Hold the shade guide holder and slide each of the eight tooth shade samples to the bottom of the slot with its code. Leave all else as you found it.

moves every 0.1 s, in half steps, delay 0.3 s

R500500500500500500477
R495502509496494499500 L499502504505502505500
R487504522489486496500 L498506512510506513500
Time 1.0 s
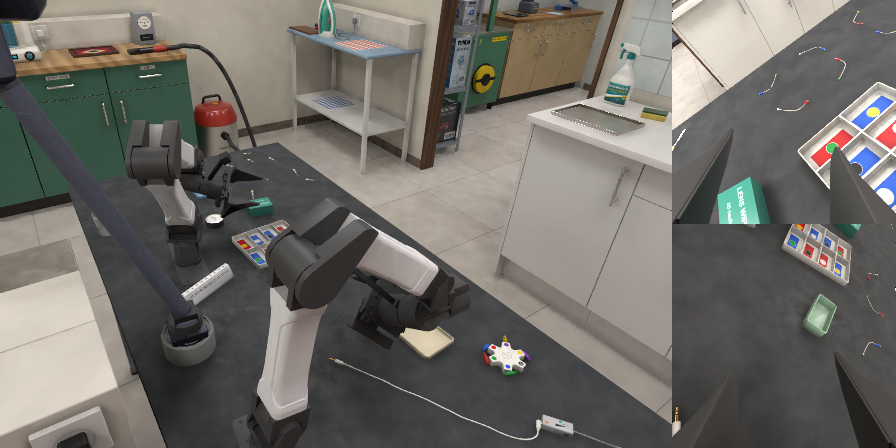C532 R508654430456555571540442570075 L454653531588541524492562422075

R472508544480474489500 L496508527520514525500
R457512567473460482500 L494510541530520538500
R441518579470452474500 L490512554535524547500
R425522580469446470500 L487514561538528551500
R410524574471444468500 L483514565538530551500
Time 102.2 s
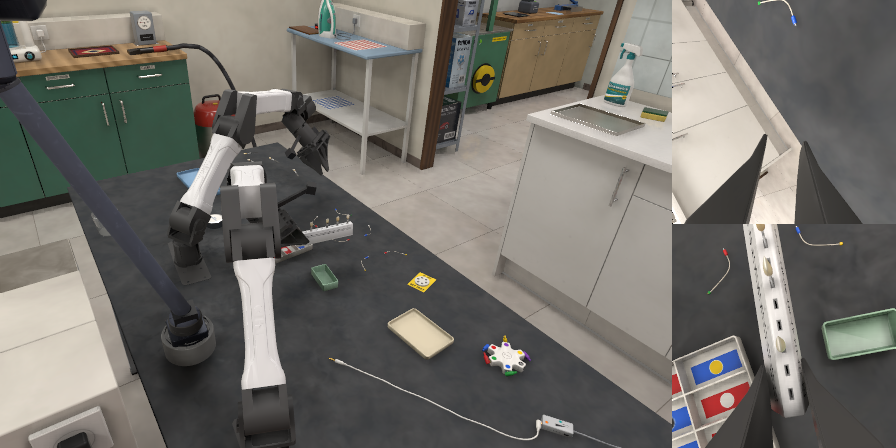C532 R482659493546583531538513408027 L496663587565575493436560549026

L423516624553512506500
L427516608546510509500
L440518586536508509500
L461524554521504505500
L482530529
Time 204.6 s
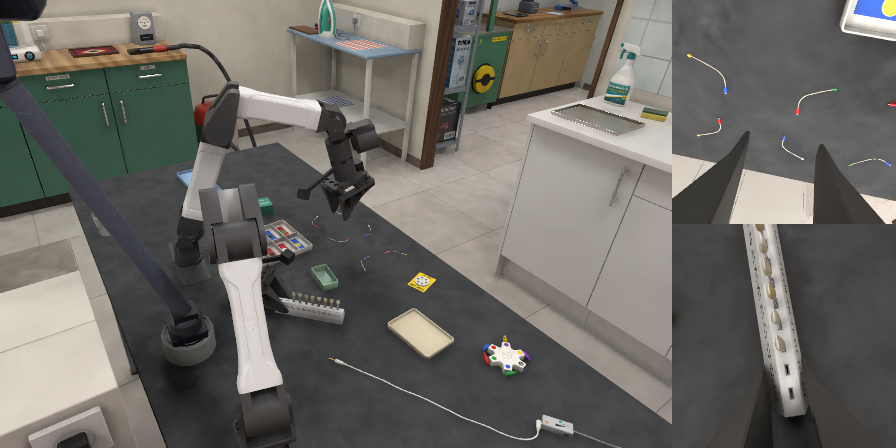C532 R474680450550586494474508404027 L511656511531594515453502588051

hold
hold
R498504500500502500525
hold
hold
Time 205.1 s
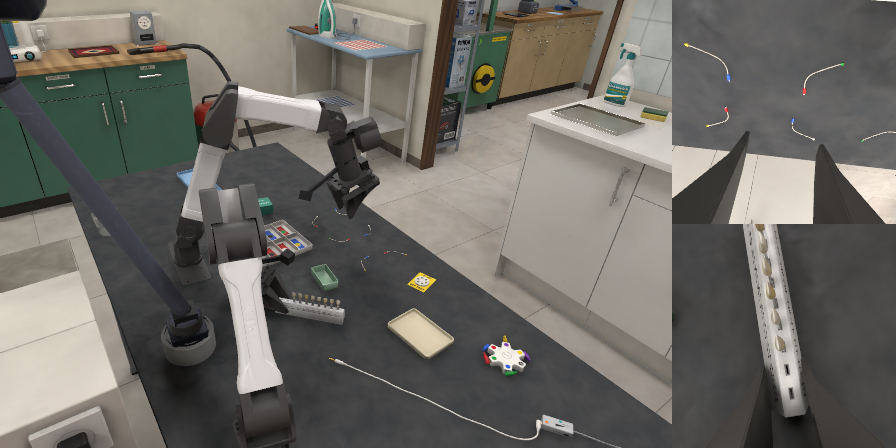C532 R474680450550586494474508404027 L514655511534592518458498591051

hold
hold
hold
R500498500
R500484500500500502500
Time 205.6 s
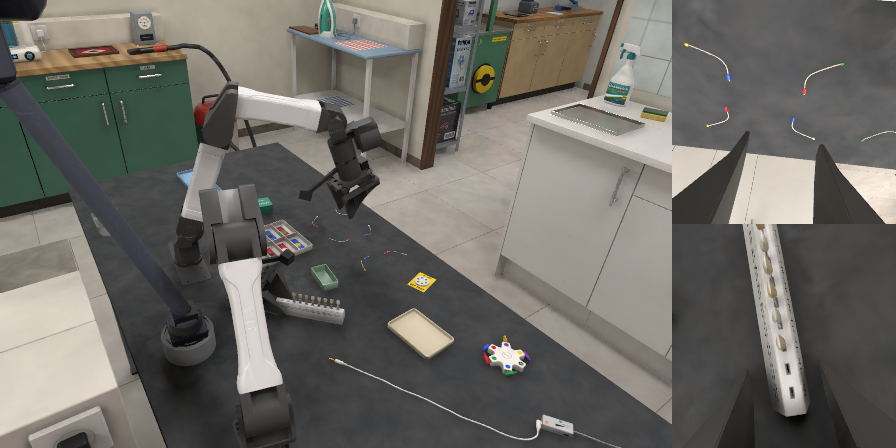C532 R474680450550586494474508404052 L514655511534592518458498591051

R500464500
R504440499
R514422498500504500500
R540410486500512500500
R571406472500520500500
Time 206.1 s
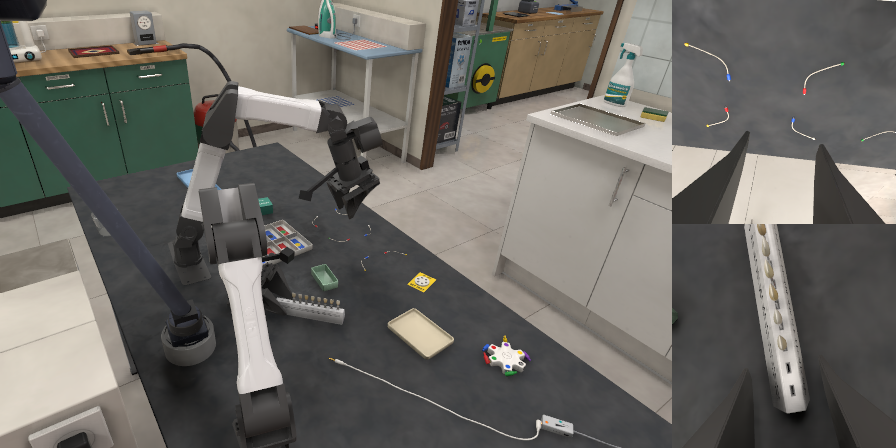C532 R474676450550587494474509404052 L514655511534592518458498591051

R603428457500532500500
R625456445500540500500
R635476428500544502500
R634482410500548502500 L502498498
R621490400502548502500 L503498477500506498500
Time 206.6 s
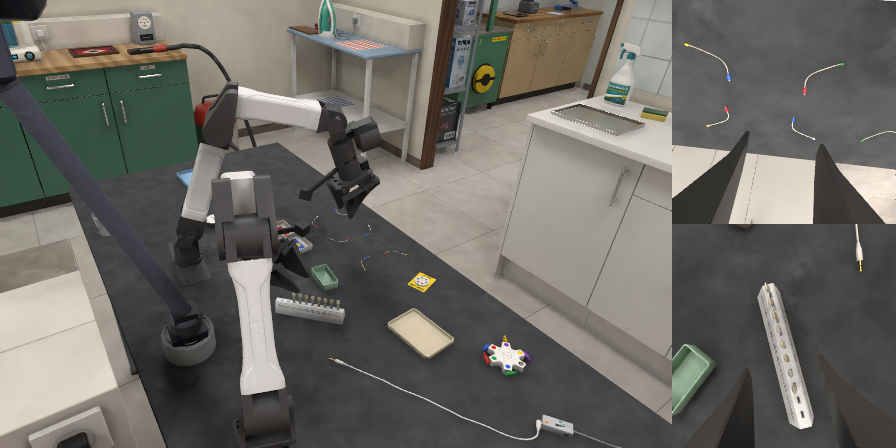C532 R489659445548587487460509409052 L514655511534592518458498591051

R608498393502550502500 L505498451500514498500
R594500383502550502500 L505498408500526500500
R583500375503550504500 L502496374500534500500
R565498365503552504500 L495494353500540500500
R550502359503554504500 L484494347500542500500
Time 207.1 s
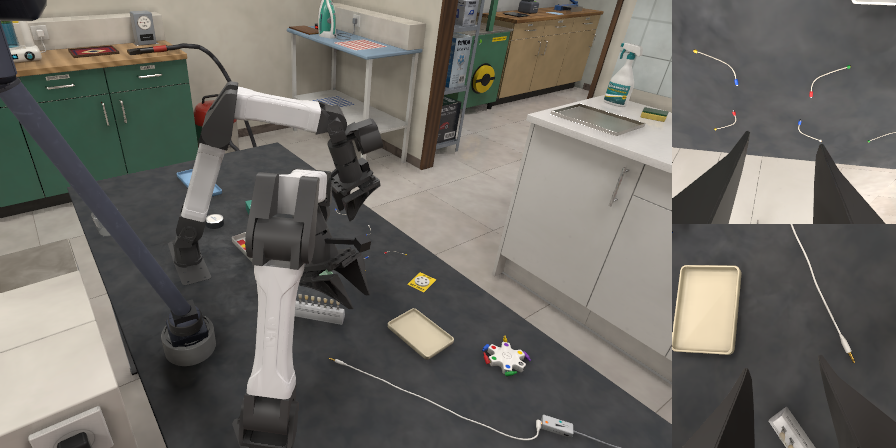C532 R518656423540587471429509430052 L514655505535592516463498593051

R531510354502554502500 L473498344500542500500
R515518354504554501500 L462504348500542500500
R500518373504548501500 L452506353500542500500
R489516397504542501500 L447506360500540500500
R487512423502530500500 L448508382500536498500
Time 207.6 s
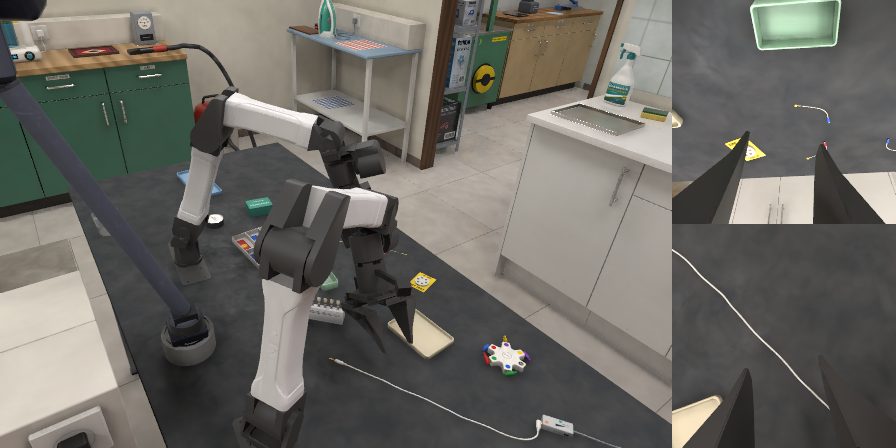C532 R531656394525588459408508461052 L513654474538592505492498600051

R490508447502520500500 L454512410500528498500
R494506473 L472518445502518500500
L488518475
R498502498 L497516492
hold
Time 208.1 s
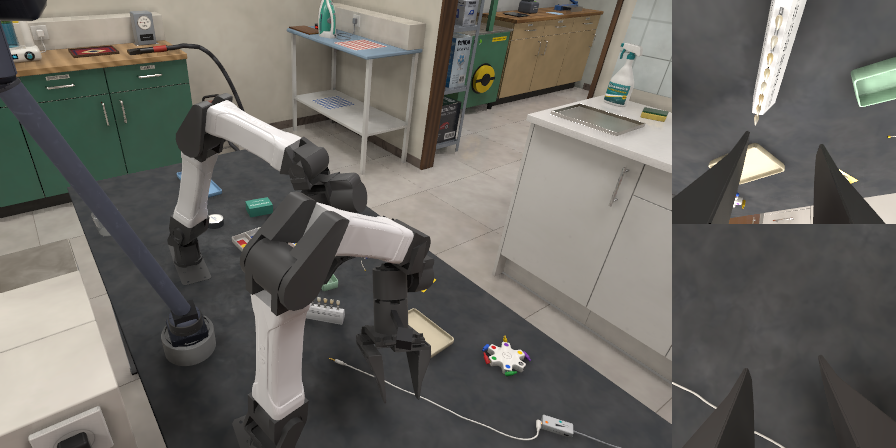C532 R530659370512588455401508490052 L501657443538592492523498597051

hold
L504500499500500498500
hold
L502504500
L497526496500500502500
L493550493499500506500
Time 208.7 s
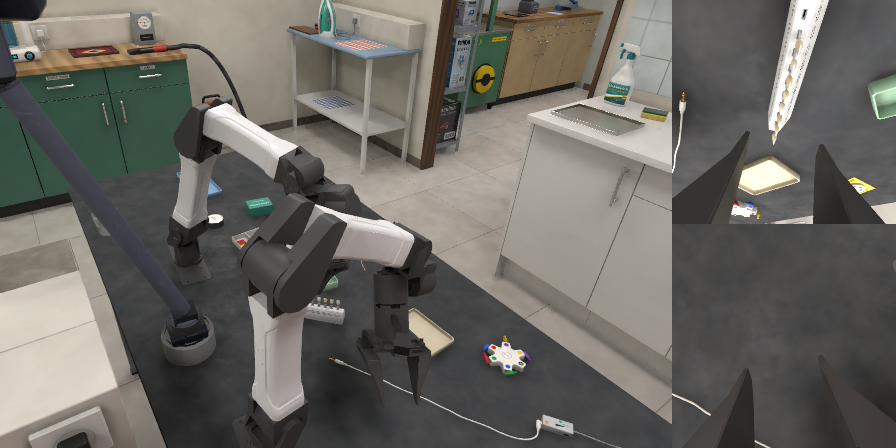C532 R530659370512588455401508491052 L500659441537592492526498597051

L491576493499500506500
L491588495501500504500
L496582499500500502500
L500564500
L500542500
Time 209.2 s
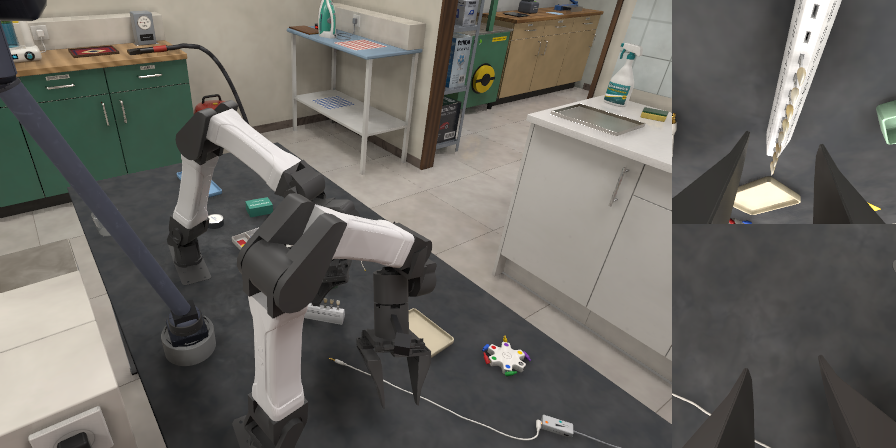C532 R530659370512588455401508491052 L498671440534594492526499597051

L500524500
L500512498
hold
L500504500
hold
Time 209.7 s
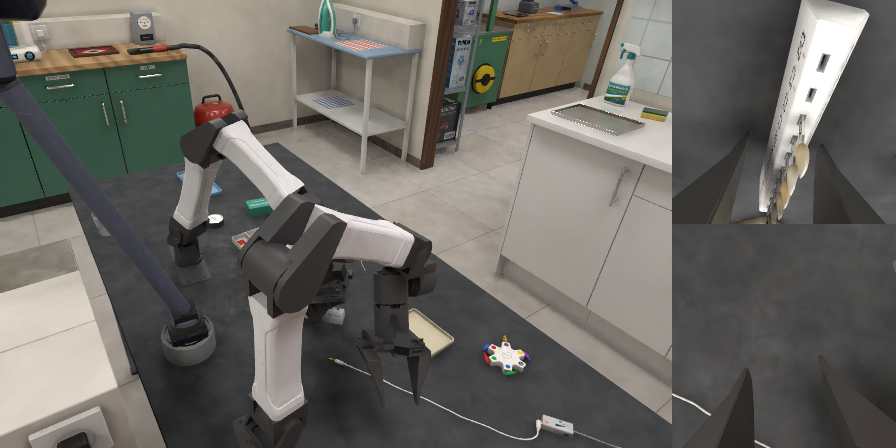C532 R530659370512588455401508491052 L498680440534594492526499597051

L500504498500500500464
hold
hold
hold
hold
hold
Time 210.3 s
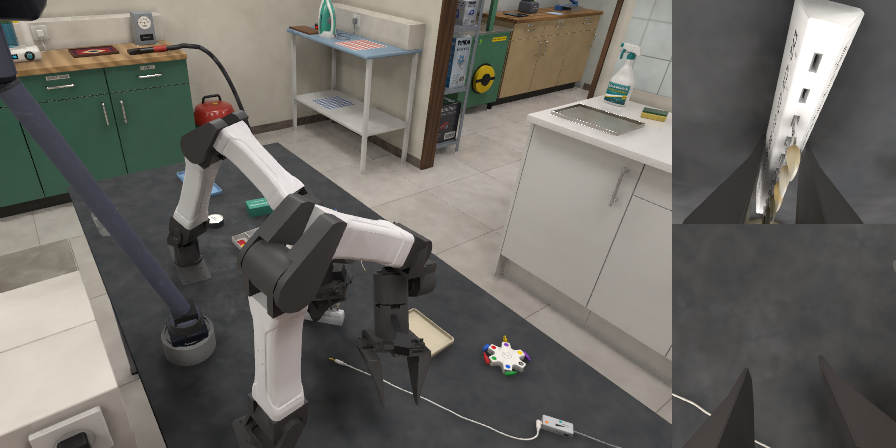C532 R530659370512588455401508491052 L498680440534594492526499597027

L496488503500504500500
L487472506502512500500
L457466510504534501500
L430470516505554503500
L412478517505566503500
L413486515504570501500
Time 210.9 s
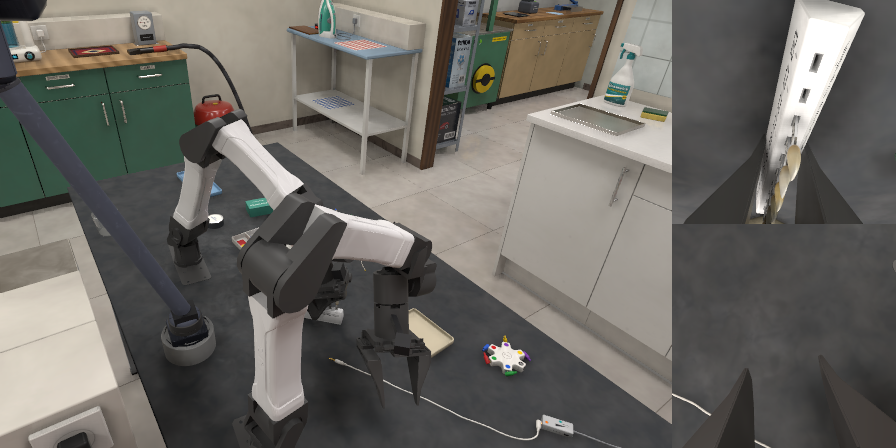C532 R530659370512589455401508491052 L497677441534594491530498595027

L413492513502570500500
L413496513502570500500
L409498513502572500500
L409502513502570500500
L407502514502570500500
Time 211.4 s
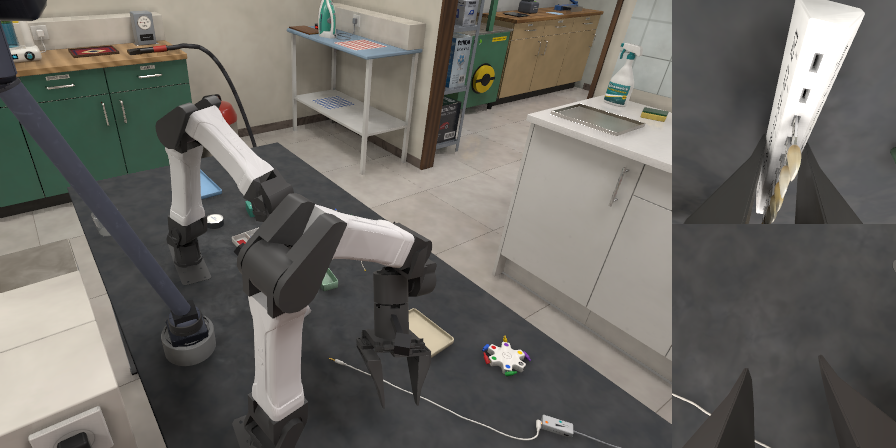C532 R530659370512589455401508491052 L477673444524594478574496567027

L405502516502572498500
L405500516502572498500
L404498518504572499500
L406500520504570499500
L408504523502572500500
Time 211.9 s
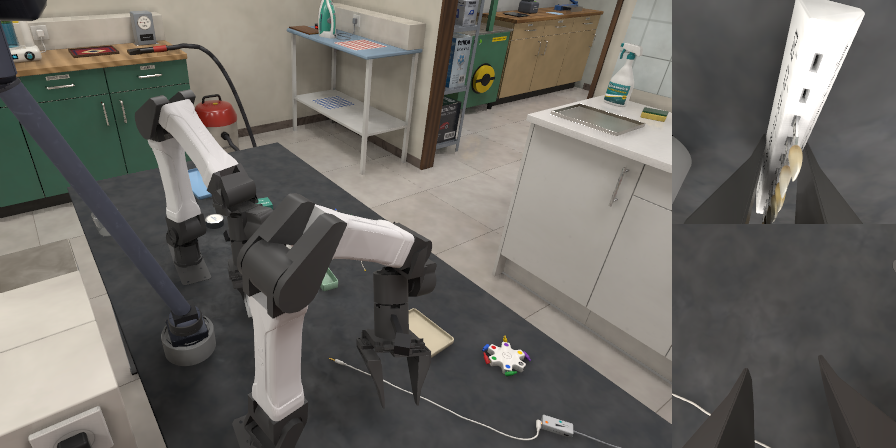C532 R530659370512589455401508491052 L458673446512595470597495522027

L415512527502572500500
L423520529500568500500
L445528524500552500500
L466530515500534500500
L483526509
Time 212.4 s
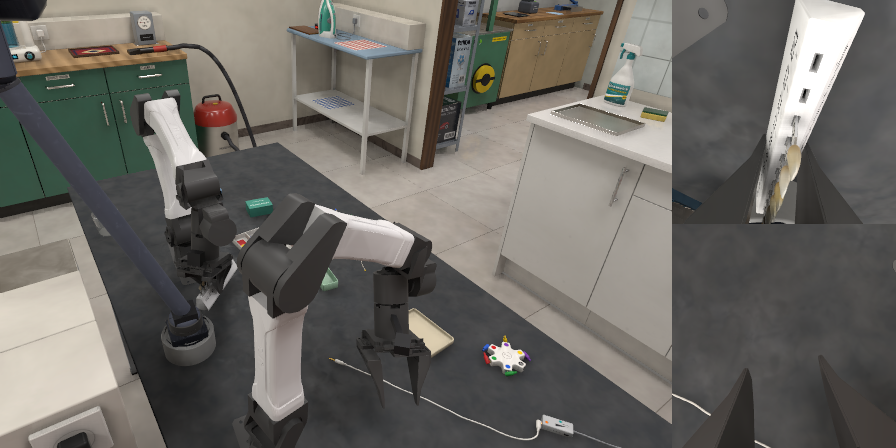C532 R530659370512589455401508491052 L436674451494595470592493461027

L492518503
hold
hold
hold
L500502500500502500525
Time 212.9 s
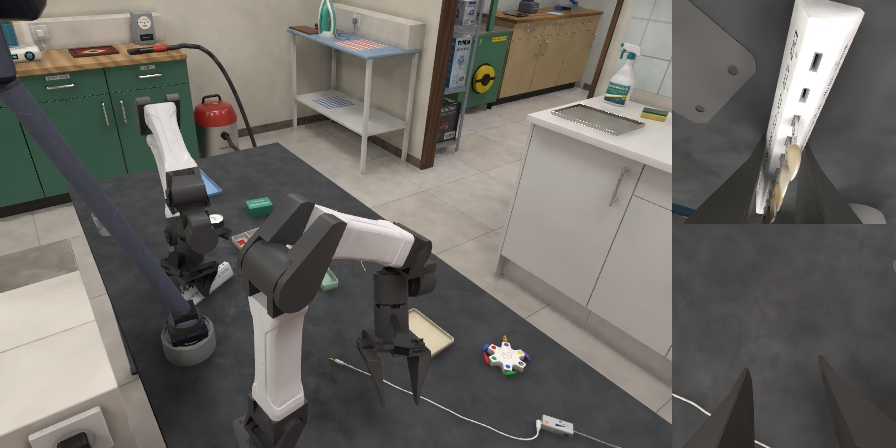C532 R530659370512589455401508491052 L429680454488595471582493444027

hold
L498502500
hold
hold
hold
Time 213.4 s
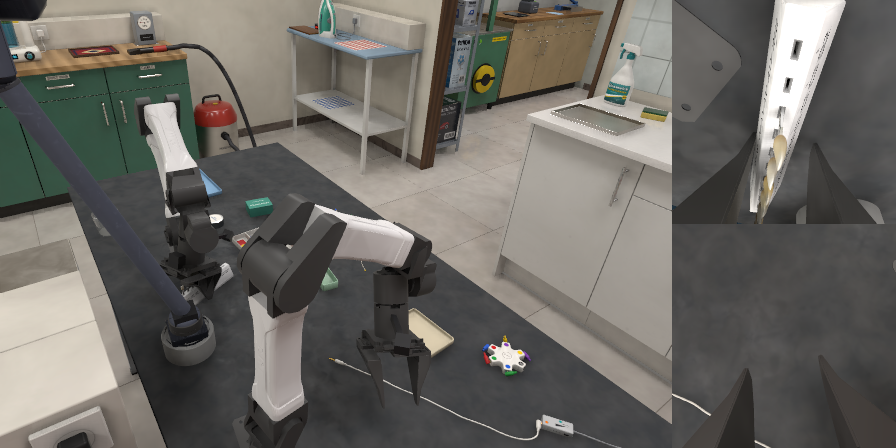C532 R530659370512589455401508491052 L431679452490594468581489443052

L486504518
L488494518
L488480516
L490462516507498505500
L494446511
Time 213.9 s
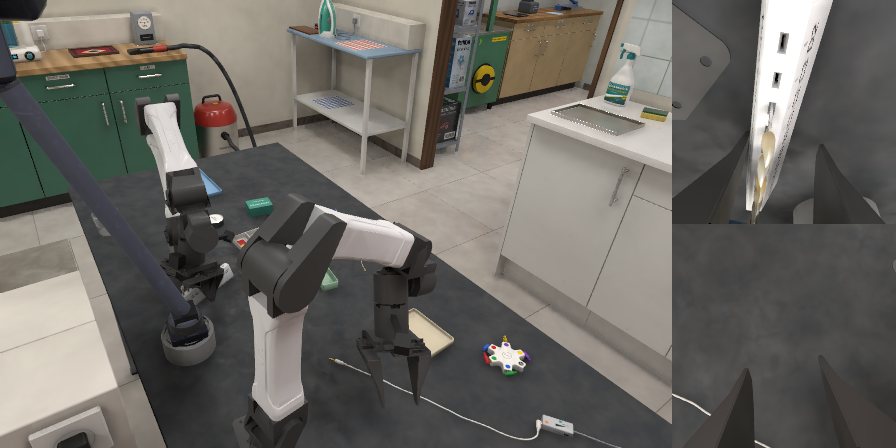C532 R530659370512589455401508491052 L431679452491594468581489443052

L495424507
L501406508500494502500
L525402517500480502500
L550412527503464504500
L578434539502448502500
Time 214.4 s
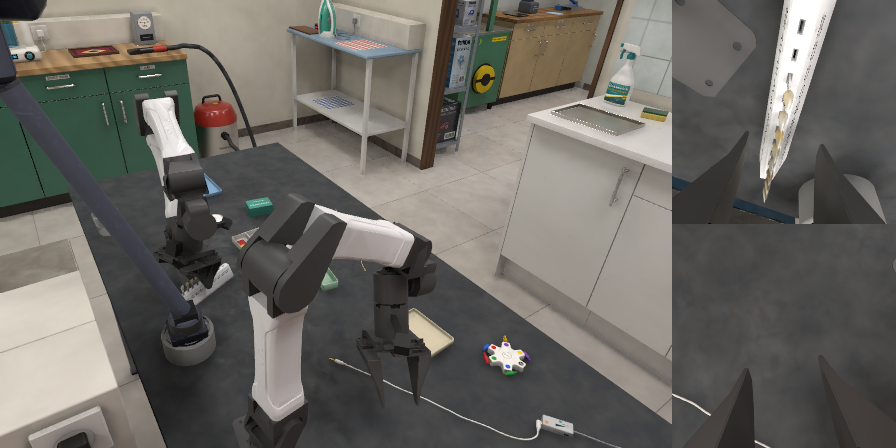C532 R530659370512589455401508491052 L430667454489595471582492443052

L596458549500438502500
L602472562500434500500
L598480573500434500500
L582486575500442500500
L562492566500452502500
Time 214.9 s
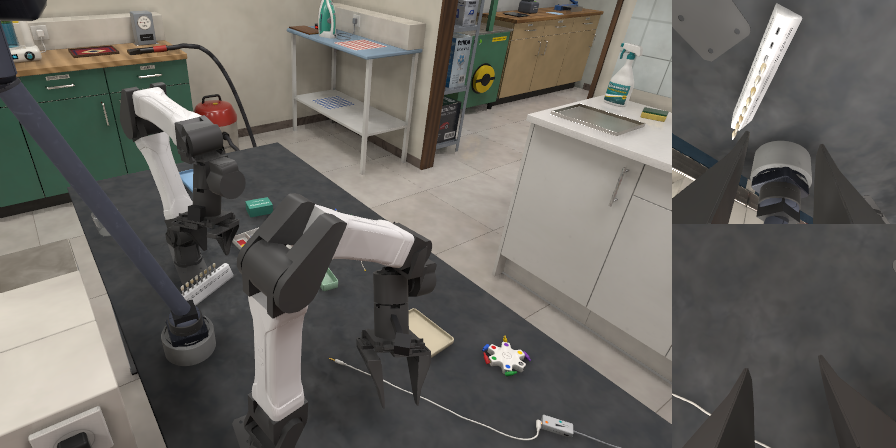C532 R530659370512589455401508491052 L443652460497595470595493471052

L544496550500466500500
L532498536500476500500
L517498520
hold
L504498501
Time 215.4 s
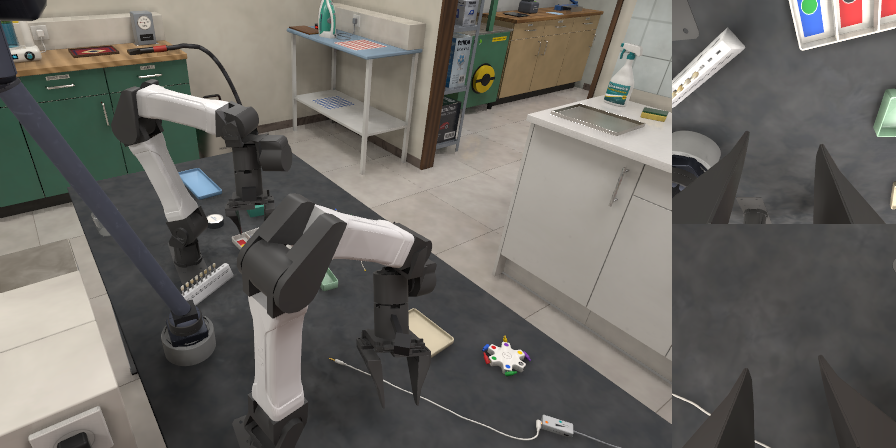C532 R530659370512589455401508491052 L461649477511595472599493515052

hold
hold
hold
hold
hold
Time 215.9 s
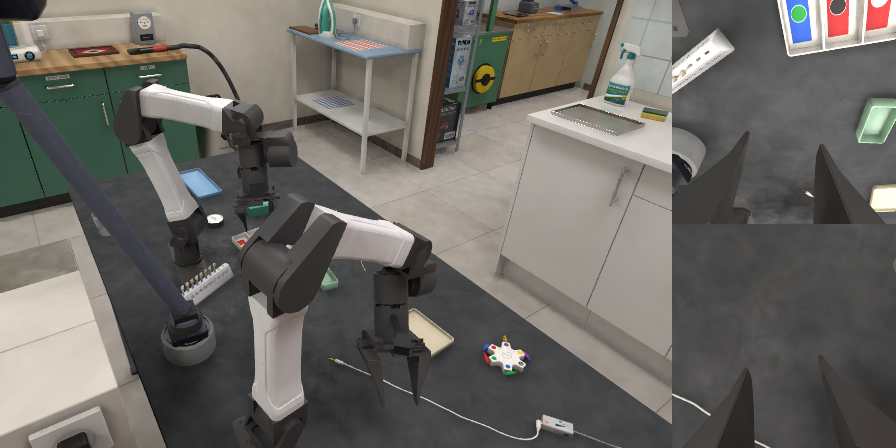C532 R530659370512589455401508491052 L463649478512595472598494519052

hold
hold
hold
hold
hold
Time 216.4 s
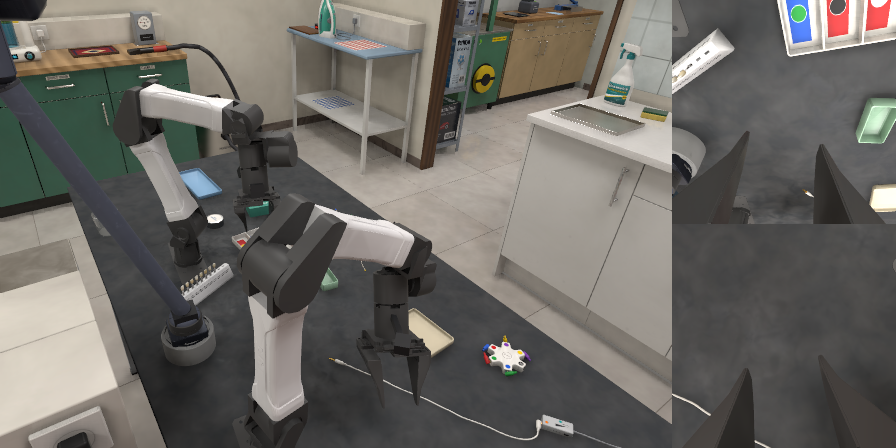C532 R530659370512589455401508491052 L463649478512595472598494519052

done
